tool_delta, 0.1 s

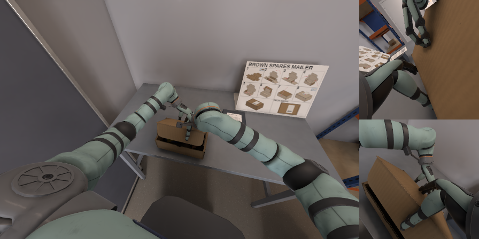R 15 436 324, -27 96 -7, 0 7 100, 81, tips 14 -10 103, 17 86 105, 3 86 105. L 20 514 426, 3 97 -26, -96 10 25, 81, tips 12 8 104, 17 -85 105, 4 -86 105. Base. Head 22 43. Camera 569, -3 75 66, 100 4 0

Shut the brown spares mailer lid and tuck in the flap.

R495505511495500499490t498506502i500499500 L500500500500500500499t501499500i501499500m500500500 B500500500
